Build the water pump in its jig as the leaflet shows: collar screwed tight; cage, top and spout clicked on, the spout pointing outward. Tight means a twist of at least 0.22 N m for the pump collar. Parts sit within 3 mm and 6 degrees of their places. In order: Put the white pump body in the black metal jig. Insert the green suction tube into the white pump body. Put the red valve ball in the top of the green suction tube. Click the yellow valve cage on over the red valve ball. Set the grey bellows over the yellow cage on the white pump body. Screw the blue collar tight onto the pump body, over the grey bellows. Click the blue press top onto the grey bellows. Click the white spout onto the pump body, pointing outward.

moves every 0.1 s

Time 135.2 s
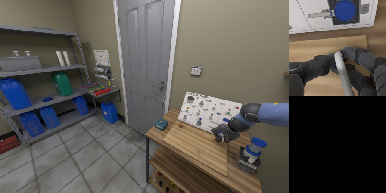C525 R636642377518587546572520433000t500489673i515517677m485497674e663516252

R498473499
R498467499500501500500
R499457497499502500500m500483490
R500451493499502500500e495473487
R500446489499503500500e495470482
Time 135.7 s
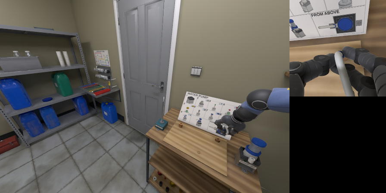C525 R636622375519587545570520431000t500489673i515517677m485497674e662506247

R501448483499503500500e497472477
R500452475499503500500e499475472
R501455469499504501500e501477467
R502463461499504501500e504482462
R503471456499503500500e506486459
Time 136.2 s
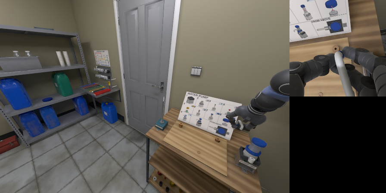C525 R638599359521588543565521427000t500489673i515517677m485497674e662492230

R503479451499503500500e507491457
R502486448498504501500t500525487i500472487e509495455
R502495447499504501500e510501455
R503504448499503500500
R502519453498503500500
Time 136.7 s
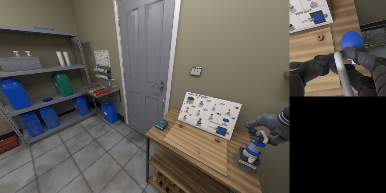C525 R640596333523588542561521423000t500489674i515517677m485497674e666489207

R501532463498503501500
R500542477e513523492
R500544488499502500500e511523504
R499537496e509520508
R498526499e507516506
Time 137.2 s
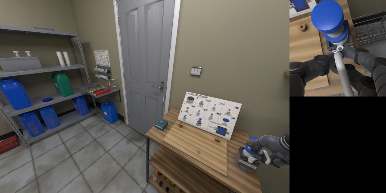C525 R640615324524589540558520421000t500489674i515517677m485497674e671499204

R498512499e505510501
R498503499e504506498
Re502503498
hold
R499498501
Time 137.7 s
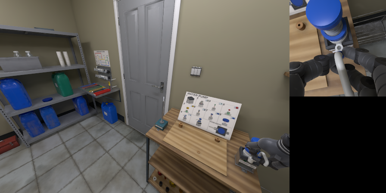C525 R640619324524589540558520421000t500489674i515517677m485497674e672501206

R501499506499504499500
R503499511498507498500i500471486
R503500514497508498500
R503500513497507498500
R502501507498505499500
